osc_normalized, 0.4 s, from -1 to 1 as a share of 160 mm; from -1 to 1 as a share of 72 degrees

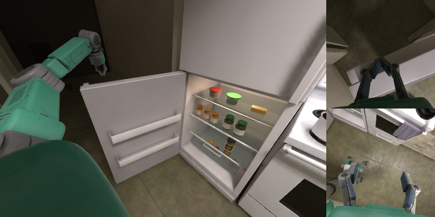R 370 -331 1284, 34 -5 -94, 8 -99 8, 99. L 376 914 1156, 20 35 -91, 87 -49 0, 0. Base. Head 46 31. Camera 104 67 1374, 59 61 -52, 72 -70 0

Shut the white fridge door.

[0.000, 0.000, 0.000, 0.000, 0.000, 0.000, -0.70, 0.006, 0.018, -0.071, 0.000, 0.000, 0.000, 1.00, 0.000, 0.000, 0.000, 0.000, 0.000]
